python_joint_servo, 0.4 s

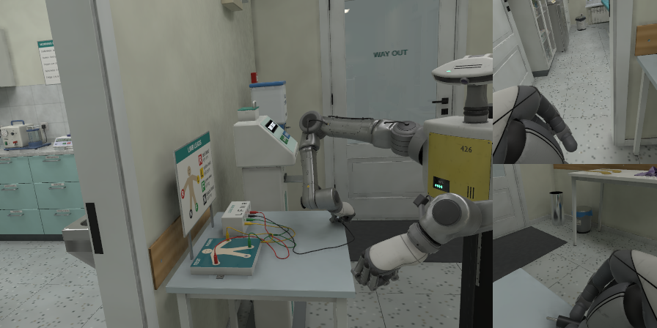R joints 75 82 -124 120 -92 83 68, 220 -490 6, -7 -56 -82, -99 12 0, 0, tips 18 40 122, 19 61 123, 7 47 76, -11 43 68. L joints 82 83 -93 127 64 -29 74, 601 206 185, -9 -42 -90, -97 22 0, 10, tips 17 -32 123, 18 -70 124, 7 -47 80, -11 -43 71. Torso joints 657. Base. Camera 1110 829 652, -34 -91 -23, -93 37 -8
right.servo_j([1.306, 1.438, -2.173, 2.088, -1.606, 1.454, 1.179])
right.gripper.move(0.000)
right.move_thumb(0.018, 0.040, 0.122)
right.move_index(0.019, 0.061, 0.123)
right.move_middle(0.007, 0.047, 0.076)
right.move_ring(-0.011, 0.043, 0.068)
left.servo_j([1.432, 1.440, -1.619, 2.217, 1.108, -0.505, 1.300])
left.gripper.move(0.010)
left.move_thumb(0.017, -0.032, 0.123)
left.move_index(0.018, -0.070, 0.124)
left.move_middle(0.007, -0.047, 0.080)
left.move_ring(-0.011, -0.043, 0.071)
torso.move(0.657)
base.move(0.000, 0.000, 0.000)

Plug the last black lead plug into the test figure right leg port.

right.servo_j([1.361, 1.500, -2.160, 2.140, -1.587, 1.517, 1.166])
right.move_thumb(0.019, 0.050, 0.118)
right.move_index(0.021, 0.052, 0.119)
right.move_middle(0.007, 0.047, 0.071)
right.move_ring(-0.011, 0.045, 0.064)
left.servo_j([1.431, 1.440, -1.618, 2.217, 1.107, -0.505, 1.300])
left.move_index(0.018, -0.069, 0.124)
left.move_ring(-0.011, -0.044, 0.070)
